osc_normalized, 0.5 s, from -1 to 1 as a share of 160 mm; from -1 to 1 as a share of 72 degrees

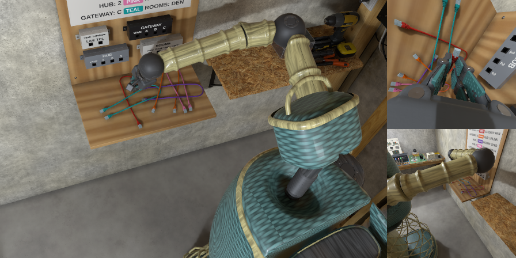R 766 109 1037, 45 2 -89, 89 11 45, 11. Base. Camera -175 522 2260, 45 -35 -82, -46 -88 12

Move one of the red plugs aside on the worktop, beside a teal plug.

[0.312, 0.350, -0.269, -0.141, 0.262, -0.066, 1.00, 0.002, 0.000, 0.000]
